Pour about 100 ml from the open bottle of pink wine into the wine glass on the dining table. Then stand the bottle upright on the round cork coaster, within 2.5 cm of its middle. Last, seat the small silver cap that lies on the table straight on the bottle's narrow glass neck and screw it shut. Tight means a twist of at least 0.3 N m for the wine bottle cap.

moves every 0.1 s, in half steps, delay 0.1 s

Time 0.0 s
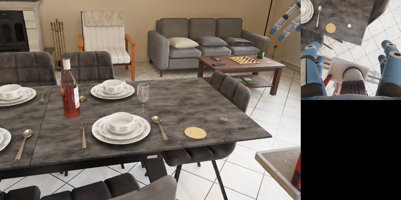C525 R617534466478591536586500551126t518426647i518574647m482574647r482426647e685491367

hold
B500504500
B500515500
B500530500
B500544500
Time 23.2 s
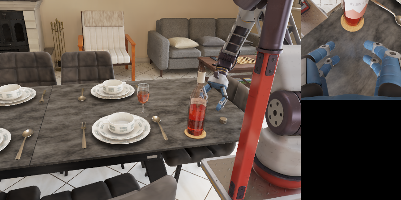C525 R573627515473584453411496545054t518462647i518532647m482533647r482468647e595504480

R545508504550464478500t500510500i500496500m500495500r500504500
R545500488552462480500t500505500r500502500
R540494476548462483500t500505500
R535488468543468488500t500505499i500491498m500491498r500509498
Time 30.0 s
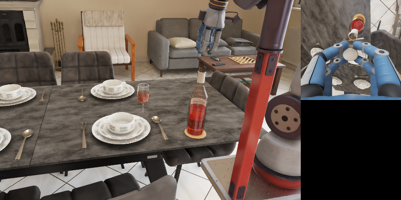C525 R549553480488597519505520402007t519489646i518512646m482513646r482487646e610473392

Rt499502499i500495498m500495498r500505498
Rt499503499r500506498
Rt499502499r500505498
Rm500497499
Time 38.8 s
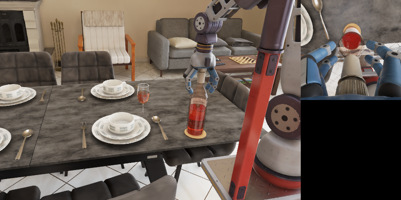C525 R549593483499600501600501506064t519460647i518540647m482540647r482460647e591474420

R503544497496558499500
R501544496496554499500
R501544496497546497500
R503544497497538497500
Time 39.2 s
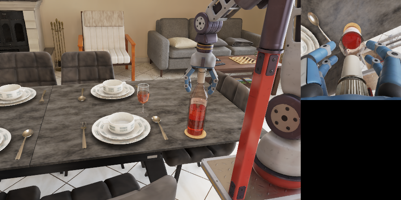C525 R549593483499600501597502474064t519460647i518540647m482540647r482460647e591474420

R503544497497522497500
hold
hold
R503540497t500498500i500501500m500501500r500499500
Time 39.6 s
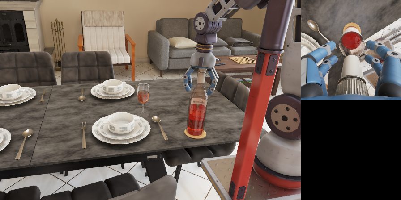C525 R549593483499600501593501464064t519460647i518540647m482540647r482460647e591474420

R503534497t500495500i500505500m500505500r500495500
R503526497t500492500i500508500m500508500r500492500
R503514497498502499500
R503496499
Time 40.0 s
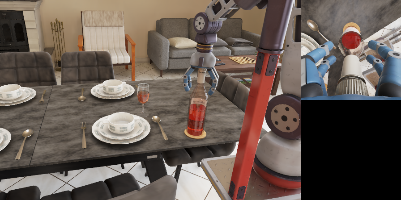C525 R549593483500600500593501464077t519453647i518547647m482547647r482453647e592474419

R501474498
R500442500
R500414500
R499400502
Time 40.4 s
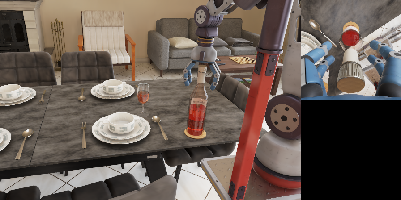C525 R549583483500600500593500463080t519452647i518548647m482548647r482452647e595473414

R499398502
R499400502500502500500
R500406500
R500426500
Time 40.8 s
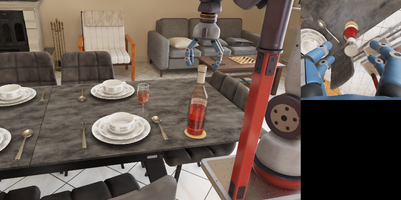C525 R549564483499600500593501462080t519452647i518548647m482548647r482452647e599472408

R500452500
R499478502
hold
hold
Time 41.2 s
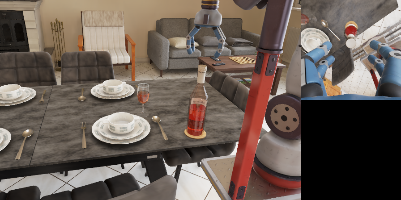C525 R549555483499600500593501462080t519452647i518548647m482548647r482452647e601472406

hold
hold
hold
hold
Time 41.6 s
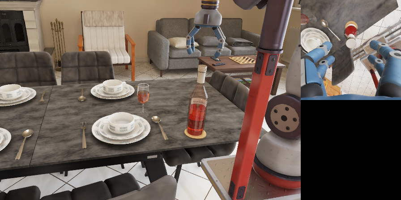C525 R549556483500600500593500462080t519452647i518548647m482548647r482452647e601472406

hold
hold
hold
hold
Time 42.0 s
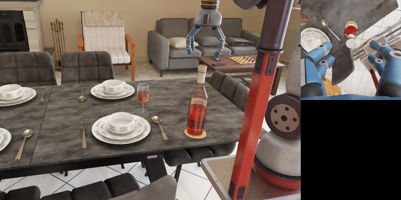C525 R549556483500600500593500462080t519452647i518548647m482548647r482452647e601472406

hold
hold
hold
hold
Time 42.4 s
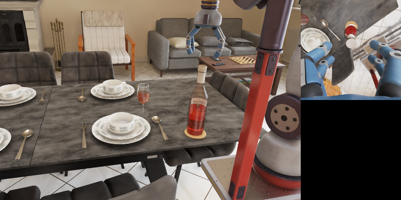C525 R549556483500600500593500462080t519452647i518548647m482548647r482452647e601472406

hold
hold
hold
hold
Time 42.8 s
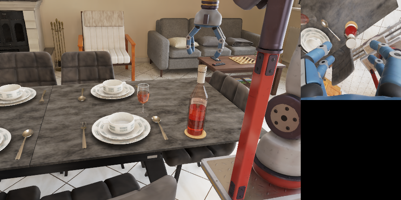C525 R549556483500600500593500462080t519452647i518548647m482548647r482452647e601472406

done
